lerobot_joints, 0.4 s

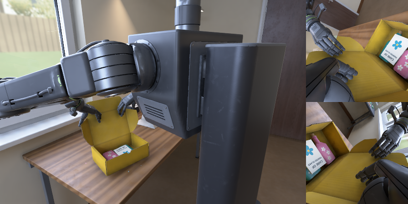R joints 64 44 -77 91 -89 47 119, 557 -119 202, 33 1 -94, -2 100 0, 73, tips 10 -3 105, 17 82 106, 3 84 105, -10 81 102, -22 82 89. L joints 72 41 -88 89 97 -42 -63, 562 98 201, 33 -2 -94, 6 100 0, 81, tips 10 9 104, 17 -85 105, 3 -86 105, -10 -86 102, -23 -85 87. Torso joints 810. Base. Camera -259 385 552, 73 -62 -29, -65 -76 -1
{"right_j1.pos": 63.7, "right_j2.pos": 44.3, "right_j3.pos": -76.9, "right_j4.pos": 91.2, "right_j5.pos": -89.2, "right_j6.pos": 47.2, "right_j7.pos": 119.1, "right_grip.pos": 91, "right_thumb_x.pos": 9.7, "right_thumb_y.pos": -2.8, "right_thumb_z.pos": 105.2, "right_index_x.pos": 17.4, "right_index_y.pos": 82.0, "right_index_z.pos": 106.4, "right_middle_x.pos": 3.4, "right_middle_y.pos": 83.6, "right_middle_z.pos": 105.5, "right_ring_x.pos": -9.8, "right_ring_y.pos": 80.6, "right_ring_z.pos": 101.8, "right_little_x.pos": -22.4, "right_little_y.pos": 81.6, "right_little_z.pos": 89.0, "left_j1.pos": 71.9, "left_j2.pos": 41.4, "left_j3.pos": -88.3, "left_j4.pos": 88.6, "left_j5.pos": 97.5, "left_j6.pos": -42.2, "left_j7.pos": -62.9, "left_grip.pos": 100, "left_thumb_x.pos": 9.8, "left_thumb_y.pos": 8.8, "left_thumb_z.pos": 103.5, "left_index_x.pos": 17.5, "left_index_y.pos": -85.4, "left_index_z.pos": 105.5, "left_middle_x.pos": 3.4, "left_middle_y.pos": -85.7, "left_middle_z.pos": 105.1, "left_ring_x.pos": -9.5, "left_ring_y.pos": -85.6, "left_ring_z.pos": 101.7, "left_little_x.pos": -22.9, "left_little_y.pos": -85.1, "left_little_z.pos": 87.2, "t1.pos": 810.1, "forward.pos": 0.0, "left.pos": 0.0, "turn_left.pos": 0.0}

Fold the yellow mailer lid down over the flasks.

{"right_j1.pos": 62.2, "right_j2.pos": 44.8, "right_j3.pos": -80.7, "right_j4.pos": 107.5, "right_j5.pos": -125.4, "right_j6.pos": 44.7, "right_j7.pos": 159.8, "right_grip.pos": 94, "right_thumb_x.pos": 12.4, "right_thumb_y.pos": -5.2, "right_thumb_z.pos": 104.7, "right_index_x.pos": 17.4, "right_index_y.pos": 85.0, "right_index_z.pos": 105.4, "right_middle_x.pos": 3.4, "right_middle_y.pos": 84.6, "right_middle_z.pos": 105.5, "right_ring_x.pos": -10.2, "right_ring_y.pos": 81.1, "right_ring_z.pos": 102.2, "right_little_x.pos": -23.7, "right_little_y.pos": 80.7, "right_little_z.pos": 89.5, "left_j1.pos": 73.5, "left_j2.pos": 41.7, "left_j3.pos": -94.4, "left_j4.pos": 105.2, "left_j5.pos": 57.1, "left_j6.pos": -38.1, "left_j7.pos": -16.2, "left_grip.pos": 97, "left_thumb_x.pos": 15.9, "left_thumb_y.pos": 4.9, "left_thumb_z.pos": 104.7, "left_index_x.pos": 17.7, "left_index_y.pos": -85.8, "left_index_z.pos": 105.4, "left_middle_x.pos": 3.6, "left_middle_y.pos": -86.4, "left_middle_z.pos": 105.6, "left_ring_x.pos": -11.5, "left_ring_y.pos": -86.3, "left_ring_z.pos": 102.8, "left_little_x.pos": -24.8, "left_little_y.pos": -85.3, "left_little_z.pos": 87.7, "t1.pos": 809.9, "forward.pos": 0.0, "left.pos": 0.1, "turn_left.pos": 0.0}
